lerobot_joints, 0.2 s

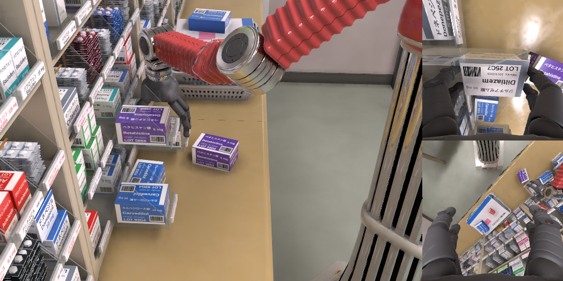R joints 104 -2 -68 60 92 -115 -26, 516 50 642, 0 0 -100, 0 100 0, 126, tips 18 -74 147, 18 74 147, -18 74 147, -18 -74 147. L joints 34 34 -34 60 44 -80 52, 533 418 96, 2 3 -100, -71 -70 -3, 116, tips 18 67 147, 18 -65 147, -18 -65 147, -18 67 147. Torso joints 705. Camera -354 1009 806, 62 -53 -58, -65 -76 -1
{"right_j1.pos": 103.9, "right_j2.pos": -1.8, "right_j3.pos": -68.1, "right_j4.pos": 59.6, "right_j5.pos": 91.6, "right_j6.pos": -115.3, "right_j7.pos": -25.6, "right_grip.pos": 100, "right_thumb_x.pos": 18.4, "right_thumb_y.pos": -73.8, "right_thumb_z.pos": 146.7, "right_index_x.pos": 18.4, "right_index_y.pos": 73.6, "right_index_z.pos": 146.7, "right_middle_x.pos": -18.4, "right_middle_y.pos": 73.6, "right_middle_z.pos": 146.7, "right_ring_x.pos": -18.4, "right_ring_y.pos": -73.7, "right_ring_z.pos": 146.7, "left_j1.pos": 33.9, "left_j2.pos": 34.4, "left_j3.pos": -33.8, "left_j4.pos": 60.4, "left_j5.pos": 43.6, "left_j6.pos": -79.8, "left_j7.pos": 51.8, "left_grip.pos": 92, "left_thumb_x.pos": 18.4, "left_thumb_y.pos": 66.9, "left_thumb_z.pos": 146.9, "left_index_x.pos": 18.4, "left_index_y.pos": -65.4, "left_index_z.pos": 147.3, "left_middle_x.pos": -18.4, "left_middle_y.pos": -64.9, "left_middle_z.pos": 147.3, "left_ring_x.pos": -18.4, "left_ring_y.pos": 66.8, "left_ring_z.pos": 147.1, "t1.pos": 704.6}

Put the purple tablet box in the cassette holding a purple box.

{"right_j1.pos": 103.9, "right_j2.pos": -1.8, "right_j3.pos": -68.1, "right_j4.pos": 59.6, "right_j5.pos": 91.6, "right_j6.pos": -115.3, "right_j7.pos": -25.6, "right_grip.pos": 100, "right_thumb_x.pos": 18.4, "right_thumb_y.pos": -73.8, "right_thumb_z.pos": 146.7, "right_index_x.pos": 18.4, "right_index_y.pos": 73.6, "right_index_z.pos": 146.7, "right_middle_x.pos": -18.4, "right_middle_y.pos": 73.6, "right_middle_z.pos": 146.7, "right_ring_x.pos": -18.4, "right_ring_y.pos": -73.6, "right_ring_z.pos": 146.7, "left_j1.pos": 33.9, "left_j2.pos": 34.4, "left_j3.pos": -33.8, "left_j4.pos": 60.4, "left_j5.pos": 43.6, "left_j6.pos": -79.8, "left_j7.pos": 51.8, "left_grip.pos": 93, "left_thumb_x.pos": 18.4, "left_thumb_y.pos": 66.4, "left_thumb_z.pos": 146.6, "left_index_x.pos": 18.4, "left_index_y.pos": -66.6, "left_index_z.pos": 146.8, "left_middle_x.pos": -18.4, "left_middle_y.pos": -66.5, "left_middle_z.pos": 146.7, "left_ring_x.pos": -18.4, "left_ring_y.pos": 66.8, "left_ring_z.pos": 146.1, "t1.pos": 704.6}
